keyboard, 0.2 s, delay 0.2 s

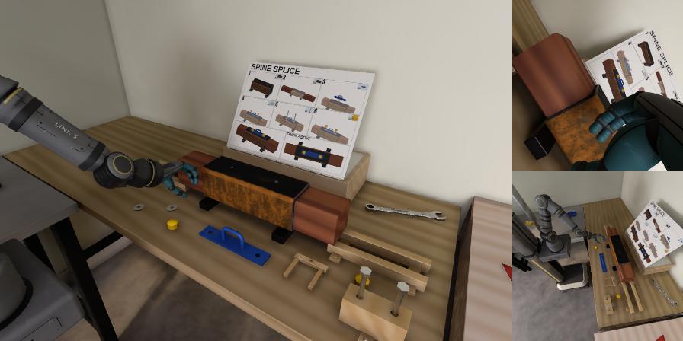R -189 420 673, 40 89 22, 43 -40 81, 34, tips 13 16 104, 17 63 105, 4 62 105. Base. Camera 1348, -1 48 88, 100 2 0

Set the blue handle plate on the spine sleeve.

> d30 f11 s34 i7 q1 l1
